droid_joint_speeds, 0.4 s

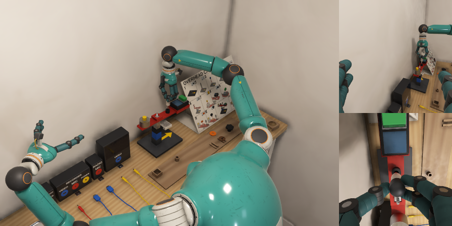R joints 114 61 -91 67 -67 95 30, 557 -269 264, -2 3 -100, -100 0 2, 12, tips 0 -15 145, 12 16 147, -12 13 146. L joints 56 49 39 93 103 -97 62, 467 343 469, 50 -87 -7, -87 -49 -11, 126, tips 0 75 145, 12 -74 147, -12 -74 147. Torso joints 476. Base. Camera -445 738 1297, 55 -56 -62, -70 -71 2

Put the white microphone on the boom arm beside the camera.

[-0.05, -0.01, -0.01, 0.02, -0.01, -0.04, 0.01, 1.00, 0.000, 0.000, 0.000, 0.000, 0.000, 0.000, 0.000, 0.000, 0.000, 0.00, 0.00, 0.00, 0.00, 0.00, 0.00, 0.00, 0.00, 0.000, 0.000, 0.000, 0.000, 0.000, 0.000, 0.000, 0.000, 0.000, 0.000, 0.000, 0.000, 0.000]
